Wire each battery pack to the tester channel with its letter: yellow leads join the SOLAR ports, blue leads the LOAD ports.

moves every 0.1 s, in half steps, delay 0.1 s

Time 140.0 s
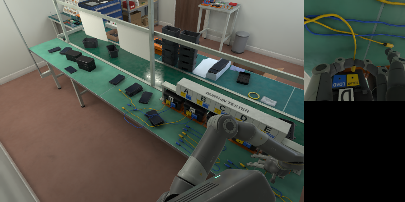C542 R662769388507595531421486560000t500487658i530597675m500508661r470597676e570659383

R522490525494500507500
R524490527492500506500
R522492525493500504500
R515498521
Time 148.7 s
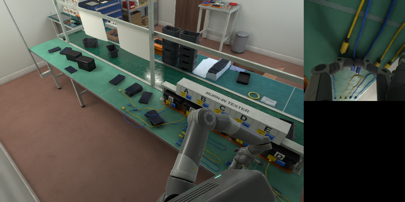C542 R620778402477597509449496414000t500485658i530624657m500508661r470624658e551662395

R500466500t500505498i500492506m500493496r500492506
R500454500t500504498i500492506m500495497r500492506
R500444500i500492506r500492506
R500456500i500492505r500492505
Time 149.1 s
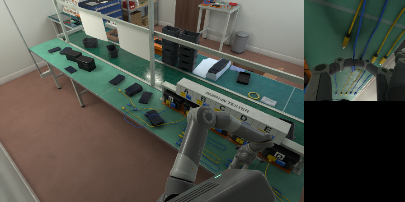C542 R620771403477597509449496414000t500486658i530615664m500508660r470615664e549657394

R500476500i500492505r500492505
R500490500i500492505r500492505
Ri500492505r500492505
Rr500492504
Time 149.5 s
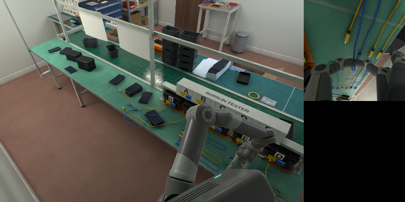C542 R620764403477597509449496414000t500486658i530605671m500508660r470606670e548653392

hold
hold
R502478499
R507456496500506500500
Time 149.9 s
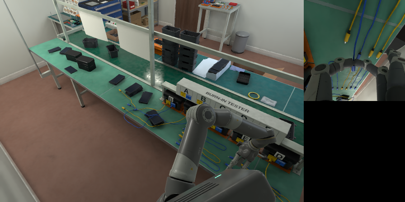C542 R620764403477597509449496414000t500486658i530600674m500508660r470598674e548653392

R520440487500522500500
R535436476499540502500
R550448468499554504500t500505498i500499500m500493496r500499501
R557466463497560503500i500498500m500492495r500498501
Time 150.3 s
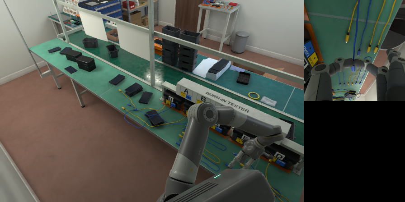C542 R625752400479597513435496424000t500486658i530600674m500508660r470598675e549646388

R558482462497560503500t500506497i500498501m500491495
R557490463499560504500t500507497i500497501m500490494r500498501
R557494463499562504500t500507496m500489493
R557498463499562504500t500507496i500497501m500488493r500499501
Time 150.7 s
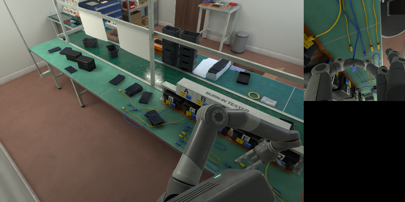C542 R638747392484597520408492462000t500487658i530597675m500508660r470596676e557645383

R557506465501562502500
R557514463501562502500e531518492
R555526463501560502500r500499500
R555540465501560502500
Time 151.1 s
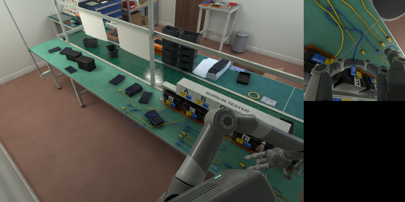C542 R651748384492596526401489509000t500487658i530595676m500508660r470595676e565647379

R556560467501560502500
R559574474501558502500
R554568498500542500500
R547552519501522498500
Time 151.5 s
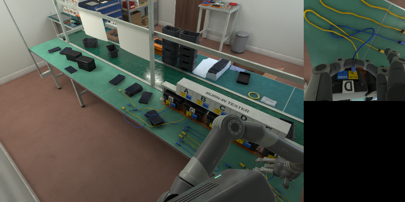C542 R664761377502596529416486552000t500487658i530595676m500508660r470594676e574656377

R531530523501508498500
R516514517
R506502510m500489494
R501500504t500504498m500493496
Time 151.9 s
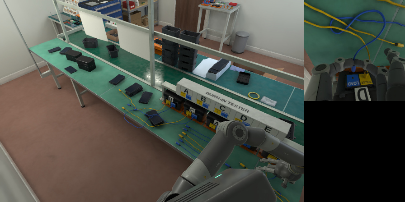C542 R672768381504596528422485561000t500487658i530595676m500508660r470594676e579663377

Rm500494497r500501500
Ri500501500r500502499
Ri500502499r500502499
Rr500502499
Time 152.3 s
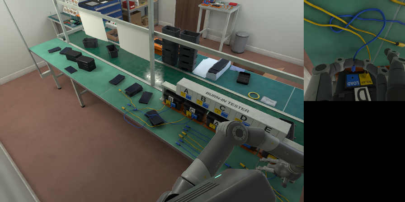C542 R672768381505596528422486561000t500487658i530595676m500508661r470596676e579664377

hold
hold
R510494511498500501500
R519490522495500503500
R522490525495500505500
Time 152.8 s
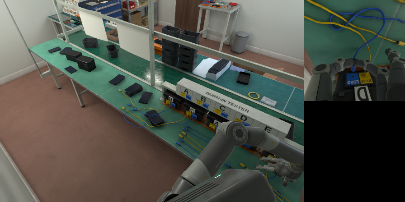C542 R673768383504596527422486561000t500487658i530597675m500508661r470597675e579664377

R519492522495498505500
R514500516
R509506513
R507506512
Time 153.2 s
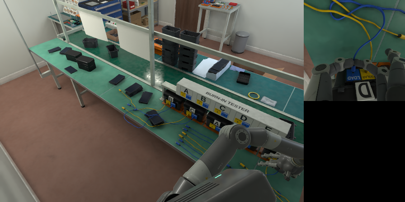C542 R677767387501597524422486561000t500487658i530597675m500508661r470597675e583668375

R508506510
R506504508
R504500507i500503499r500502499
R501496511i500505498r500505498
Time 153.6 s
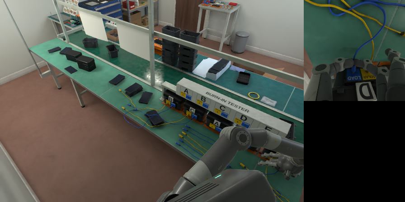C542 R678768389501597524422486561000t500487658i530597675m500508661r470597675e584670375

R501496513i500507497r500507496
R504496516i500507496r500507496
R508496517m500493496r500505497
R509496519t500505497m500492496
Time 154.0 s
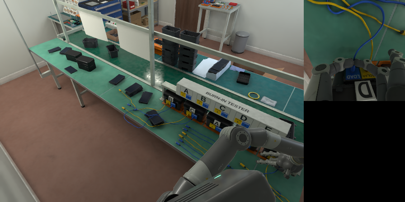C542 R678768390501597524422486561000t500486659i530605671m500508661r470604671e584670375

R511496520m500491495r500501500
R511496522t500506496i500499501r500499501
R507496519t500507496i500497502m500490494r500497502
R509496519i500496502m500489494r500496502
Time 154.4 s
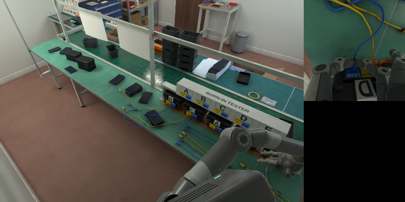C542 R679768391501597523422486561000t500486659i530606671m500508661r470606671e585671374

Rt500508495i500495502m500488493
Ri500495503r500496502
Ri500495503m500487492r500495502
Ri500495502r500494503
hold
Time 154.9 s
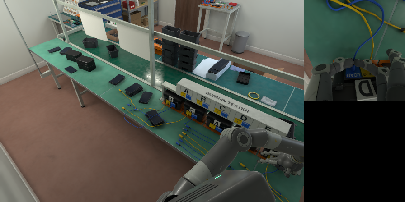C542 R679768391501597523422486561000t500486659i530599674m500508661r470600674e585671374

R507496519
R502498509i500499501r500498501
R498498501
R496500499t500505496i500507497m500493494r500507497
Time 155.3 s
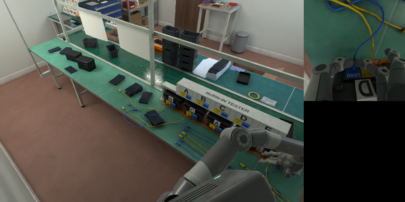C542 R679768391501597524422486561000t500486659i530596675m500508661r470596676e584671375

Rt500498498i500517491m500503498r500517491
Rt500494499i500517490m500510499r500522486
R499498498t500493500i500518488m500511501r500519486
Ri500514489m500508501r500512490
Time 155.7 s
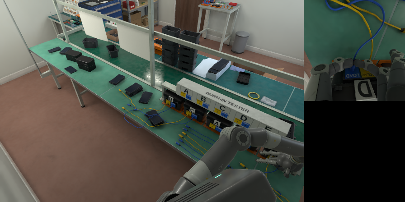C542 R679768391501597524422486560004t500484658i530610669m500511659r470611668e584670375

Rt500497500i500511491r500508493
Rt500499500
hold
hold
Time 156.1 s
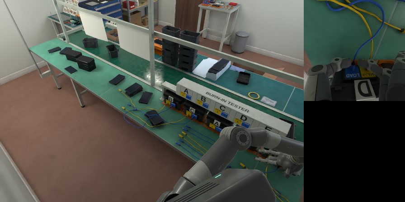C542 R679767391502597524422486560016t500479658i530623659m500519660r470624657e584670375

hold
R489494487i500501499
R474488472
R459472460
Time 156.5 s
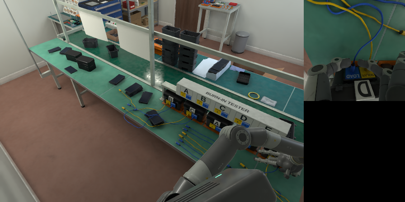C542 R677767389502597524422486561017t500479658i530624658m500519660r470624657e583669375

R446462463500496500500
R428460498500486500500
R415466541498476499500
R411474570498472499500e425470540
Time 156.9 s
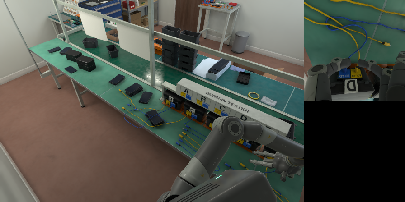C542 R664759386501597525417486555017t500479658i530623658m500519660r470624657e574658379

R411480580499470502500
R412486580499470502500
R414488581500470500500
R412492582500470500500
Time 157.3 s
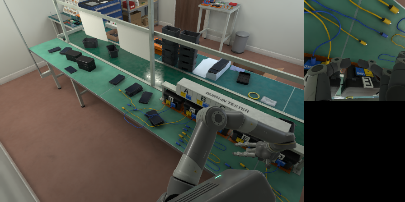C542 R644755403496597525407487535017t500479658i530623658m500519660r470624657e557651386

R414494581500470500500
R414498581500470500500
R414500581500470500500
R412498580502470501500
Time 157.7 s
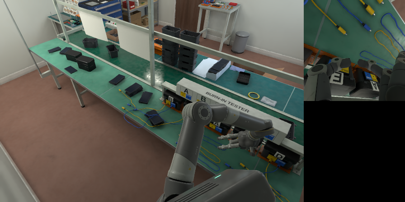C542 R624754421491597523401488512017t500479658i530623658m500519660r470624657e543648391

R412498580502470501500e444500514
R415500579500472500500
R414504581500472500500
R414504581502470501500
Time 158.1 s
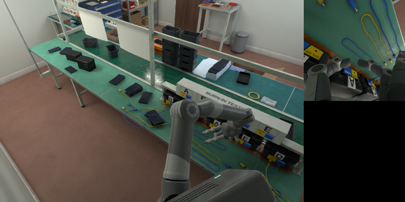C542 R605754439487597521401488490017t500479658i530623658m500519660r470624657e530647394

R412504580502470501500
R412506582502470501500
R414510581502470501500
R417512579502472501500
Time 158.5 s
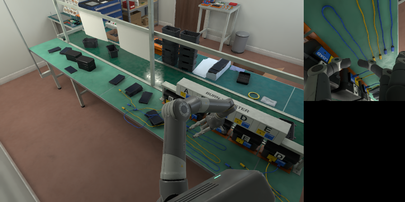C542 R585755457482597518406489467017t500479658i530623658m500519660r470624657e521649397

R417514577502472501500
R426512569502474501500
R440510556502480501500
R462506535502488501500
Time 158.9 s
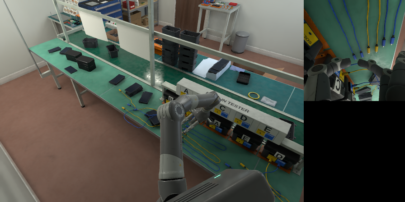C542 R568758473479597514415489448017t500479658i530623658m500519660r470624657e516655400

R479504517502494501500
R492502508
R499500504502498501500
hold
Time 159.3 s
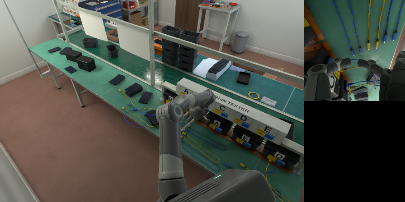C542 R563759477478597514418489444017t500479658i530623658m500519660r470624657e515657401

R501498498
hold
hold
hold
R501518502
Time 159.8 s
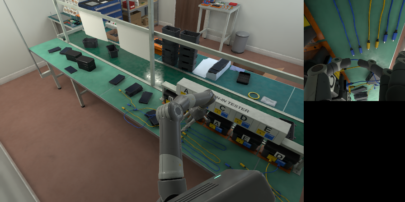C542 R563759477478596514418489444017t500479658i530623658m500519660r470624657e515657401

R501540502500498500500
R503562505500494500500
R503570505500494500500
R503560505500496500500
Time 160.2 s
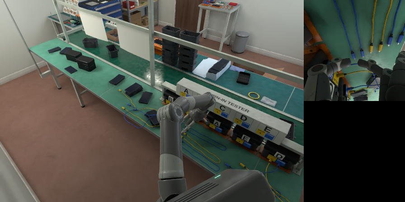C542 R564767478477596514419489442017t500479658i530623658m500519660r470624657e516662403

R501544502
R501528498
R497520495
R497510497
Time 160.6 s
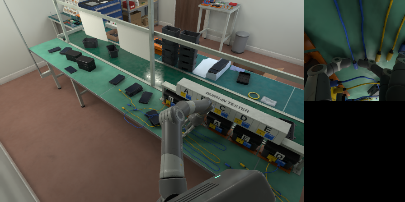C542 R564778478477596513420489441017t500479658i530623658m500519660r470624657e518669405

hold
R498504499500498500500m500500501
hold
R498504499500500500500
